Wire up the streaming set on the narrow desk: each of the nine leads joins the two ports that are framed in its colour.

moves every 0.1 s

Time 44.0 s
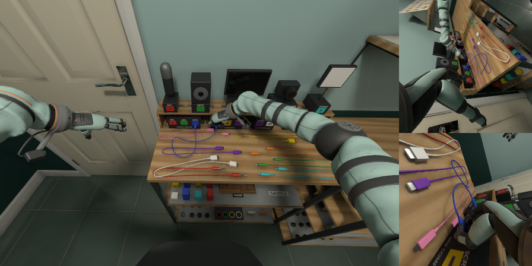C548 R517627375496593537400498493002t520528591i515549592m505538552e579568304 L426585326484590541407500462081t513510603i518411604m503410605e366562248 E500541

hold
hold
R501500502
R501500499e503497500
R501500498e503496500
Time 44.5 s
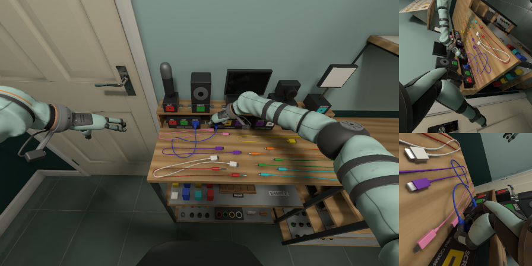C548 R517627374496593537400498493002t519528591i515549592m505538552e580567303 L426585326484590541407500462081t513510603i518411604m503410605e366562247 E500541

R501500497t500521486i505480485
Rt500508496i502492496
Rt500499500i500501500
R501499497t501498500
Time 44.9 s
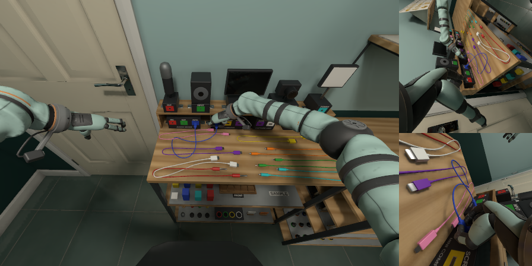C548 R517627373496593537400498494003t519528591i516549593m505538552e581566303 L426585325484590541407500462081t513510603i518411604m503410605e366561246 E500541

R501499498t500498500i499502500
Rt500497500i499502500
Rt499495499i499506499m500500502
Rt497495500i499507499m500499505
